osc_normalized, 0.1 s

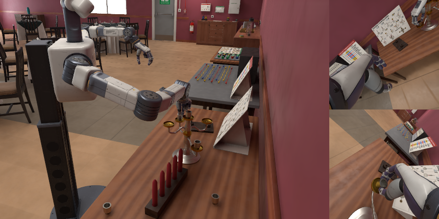R 572 -59 177, 0 -1 -100, 41 91 -1, 21, tips 14 29 124, 24 66 125, 6 64 124, -9 40 60, -21 40 54. L 430 400 373, 0 0 -100, -91 42 0, 55, tips 15 -12 125, 24 -82 125, 6 -82 126, -10 -40 66, -21 -39 59. Base. Camera 223 -1291 769, 19 90 -40, 98 -20 2

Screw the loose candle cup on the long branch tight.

[-0.001, 0.000, -0.005, -0.002, -0.001, -0.236, 0.87, 0.001, -0.020, 0.007, 0.006, 0.006, 0.001, -0.001, 0.005, 0.007, 0.001, 0.005, -0.010, -0.002, 0.005, -0.008, 0.000, 0.000, 0.000, 0.000, 0.000, 0.000, -0.15, 0.000, 0.000, 0.000, 0.000, 0.000, 0.000, 0.000, 0.000, 0.000, 0.000, 0.000, 0.000, 0.000, 0.000, 0.000, 0.000, 0.000, 0.000]
